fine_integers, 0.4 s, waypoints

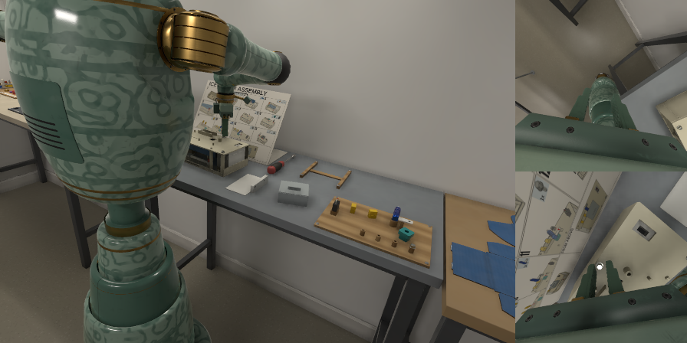R 466 -2 971, 0 -1 -100, -74 -67 1, 19. L 254 387 1023, 0 0 -100, 61 -79 0, 38. Base. Camera -461 -666 1332, 80 43 -42, 50 -86 7
46642,-192,97104,28667,-12683,3,1879,25411,38750,102339,29730,10073,-7,3814,0,0,0

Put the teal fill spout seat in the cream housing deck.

44880,-8783,98816,27691,-14686,-106,1879,25415,38730,102331,29734,10073,-10,3814,-10,21,-6
